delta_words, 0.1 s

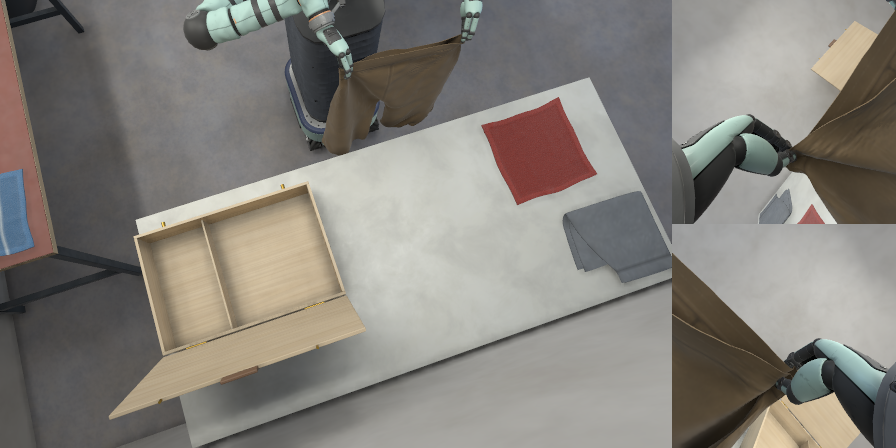R 32 1033 614, 21 89 -41, 42 -46 -78, 0, tips 11 41 100, 20 46 105, 8 52 107. L 346 1033 717, 2 86 -50, -4 50 86, 0, tips 17 -41 102, 19 -47 106, 6 -41 103. Base. Camera 2243, 1 98 20, 100 -1 0

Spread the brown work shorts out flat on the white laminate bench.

R down 39 near 1 tipaway 2 tipleft 1t507527482i496475485m497482491 L down 39 near 1 tipaway 3t502470478i496529483m498509495
